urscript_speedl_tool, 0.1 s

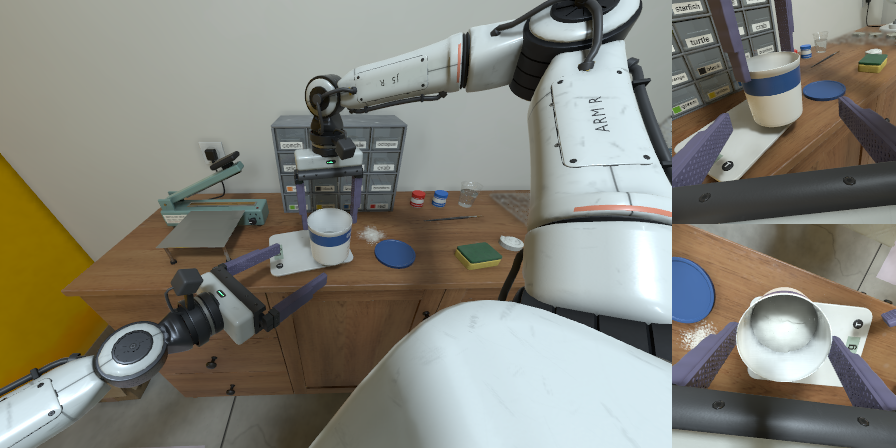R -15 301 442, 0 100 1, -97 0 -23, 107. L -83 333 328, 62 18 76, 78 0 -63, 128. Camera 1240, 0 58 82, 100 0 0

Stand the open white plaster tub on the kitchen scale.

speedl(in_tool([-0.143, 0.076, 0.006, 0.00, 0.00, 0.00]), a=5) # right
rq_move(70) # right
speedl(in_tool([0.007, -0.002, -0.004, 0.00, 0.00, 0.00]), a=5) # left
rq_move(0) # left
